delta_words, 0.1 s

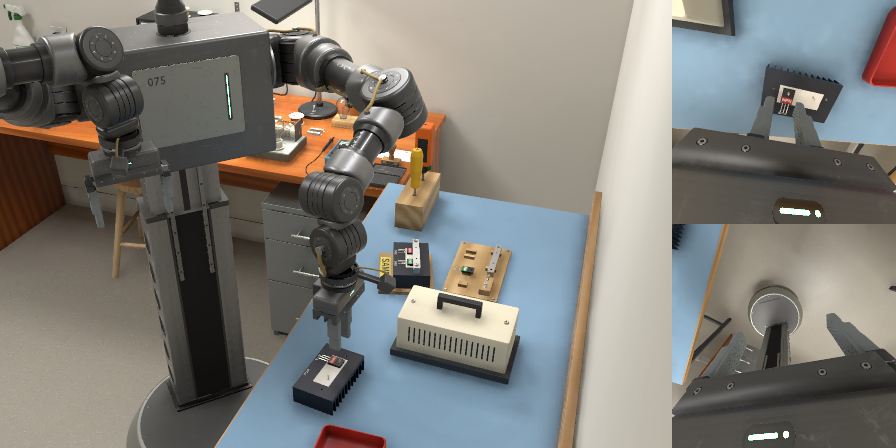R -365 633 1078, 0 100 0, -91 0 -42, 110. L -4 843 983, 0 100 -1, -46 0 -89, 27. Base. Camera 941, -1 52 85, 100 1 0

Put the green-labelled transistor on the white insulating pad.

R away 1 tipaway 0 L right 29 up 45 away 31 ccw 1 open 4 B500500500
